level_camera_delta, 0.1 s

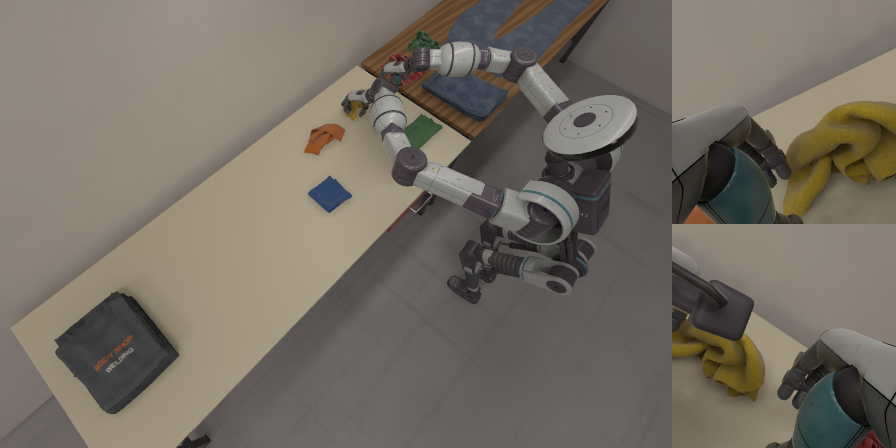R 296 1273 1378, -3 100 2, -73 -3 68, 51, tips 21 22 153, 30 93 154, 6 94 154. L 128 1328 1263, -5 100 2, 88 5 -46, 41, tips 21 -27 153, 30 -88 155, 6 -89 155. Base. Camera 2178, 2 90 43, 100 -2 0

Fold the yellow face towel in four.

R500500500500500500501t500500500 L499506502500500501496t500499500i500501500m500501500 B500500500
